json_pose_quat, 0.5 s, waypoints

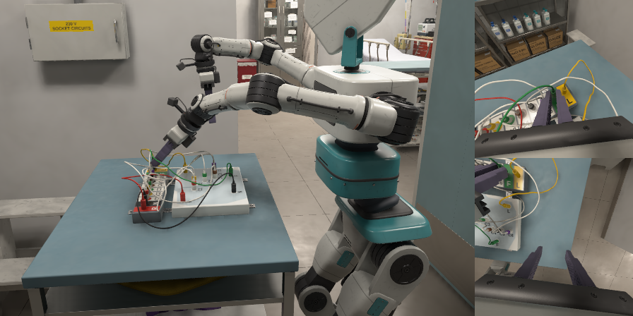R 447 -334 171, -9 0 -100, -4 -100 0, 60. L 643 -152 73, 61 -28 -74, -38 -92 3, 12. Base. Camera 530 1158 523, -11 -94 -32, -99 12 -2
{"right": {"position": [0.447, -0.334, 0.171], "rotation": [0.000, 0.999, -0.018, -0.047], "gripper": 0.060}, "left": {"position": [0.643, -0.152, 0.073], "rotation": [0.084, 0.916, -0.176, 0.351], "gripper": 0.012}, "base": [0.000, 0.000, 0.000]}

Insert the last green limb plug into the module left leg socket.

{"left": {"position": [0.641, -0.151, 0.053], "gripper": 0.000}}
